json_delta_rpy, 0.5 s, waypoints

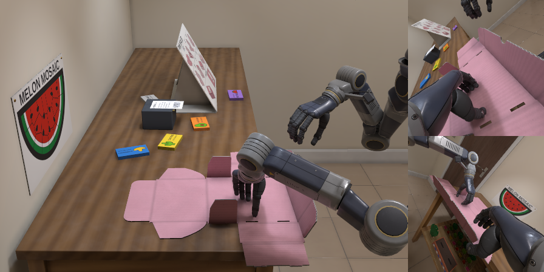R 395 -166 878, 30 20 -93, 78 52 36, 51, tips 15 14 124, 21 80 125, 4 80 125, -12 81 122, -27 83 109. L 565 47 797, 1 0 -100, 0 100 0, 52, tips 15 -13 125, 21 -80 125, 4 -80 125, -12 -81 122, -28 -83 110. Base. Camera 680 1062 1464, 1 -91 -42, -100 -1 -1

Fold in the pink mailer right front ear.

{"right": {"position": {"x": 4.9, "y": -24.5, "z": -60.5}, "rotation": {"roll": -0.3, "pitch": 0.6, "yaw": 1.6}, "grip": 0.57, "thumb": {"thumb_x": 0.0, "thumb_y": -2.0, "thumb_z": 0.0}, "index": {"index_x": 0.0, "index_y": 0.9, "index_z": 0.0}, "middle": {"middle_x": 0.0, "middle_y": 2.0, "middle_z": 0.0}, "ring": {"ring_x": 0.0, "ring_y": 0.1, "ring_z": 0.0}, "little": {"little_x": 0.0, "little_y": 1.0, "little_z": 0.0}}, "left": {"position": {"x": -0.2, "y": 1.7, "z": -8.5}, "rotation": {"roll": 0.1, "pitch": 0.3, "yaw": 0.0}, "grip": 0.39, "thumb": {"thumb_x": -1.8, "thumb_y": -4.2, "thumb_z": -0.2}, "index": {"index_x": 0.0, "index_y": -1.0, "index_z": 0.0}, "middle": {"middle_x": 0.7, "middle_y": 1.6, "middle_z": -0.1}, "ring": {"ring_x": 0.0, "ring_y": -0.3, "ring_z": 0.0}, "little": {"little_x": -0.1, "little_y": -0.5, "little_z": -0.2}}, "base": {"forward": -0.1, "left": 0.0, "turn_left": 0.0}}
